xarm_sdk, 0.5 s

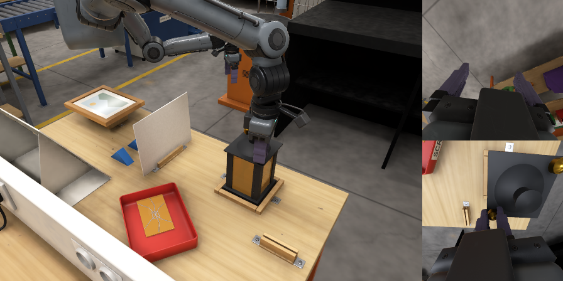R 380 -603 176, 0 -1 -100, 58 82 0, 19. L 556 212 2, 0 0 -100, 0 -100 0, 94. Base. Camera 107 -1183 684, 19 78 -59, 97 -25 -1
right.set_servo_cartesian([379.6, -602.5, 176.1, -179.8, 0.3, 144.6])
right.set_gripper_position(170)
left.set_servo_cartesian([556.3, 212.3, 2.4, 180.0, 0.0, 0.0])
left.set_gripper_position(850)
base.move(0.0, 0.0, 0.0)

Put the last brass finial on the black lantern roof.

right.set_servo_cartesian([381.2, -601.0, 175.0, -179.9, 0.3, 81.1])
right.set_gripper_position(112)
left.set_servo_cartesian([556.1, 213.0, 2.2, 180.0, 0.0, 0.0])
base.move(-0.1, 0.1, 0.0)
